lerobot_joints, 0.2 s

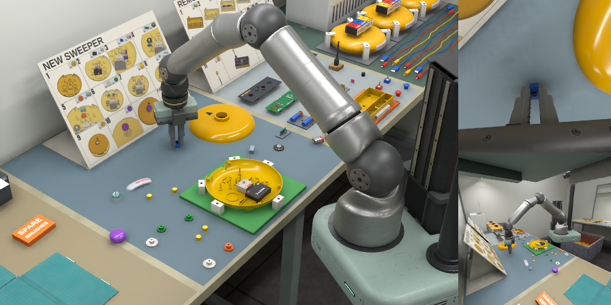R joints 65 50 0 82 -1 48 30, 298 -552 19, 0 -1 -100, -100 8 0, 11. Torso joints 485. Base. Camera 764 989 1112, -30 -76 -58, -93 37 0
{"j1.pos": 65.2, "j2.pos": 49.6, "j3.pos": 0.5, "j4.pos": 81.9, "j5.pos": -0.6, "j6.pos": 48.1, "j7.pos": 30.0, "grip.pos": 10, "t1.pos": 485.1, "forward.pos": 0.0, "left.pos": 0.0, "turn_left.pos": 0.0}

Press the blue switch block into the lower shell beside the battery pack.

{"j1.pos": 65.2, "j2.pos": 49.0, "j3.pos": 0.4, "j4.pos": 81.9, "j5.pos": -0.6, "j6.pos": 48.8, "j7.pos": 30.0, "grip.pos": 0, "t1.pos": 485.2, "forward.pos": 0.0, "left.pos": 0.0, "turn_left.pos": 0.0}
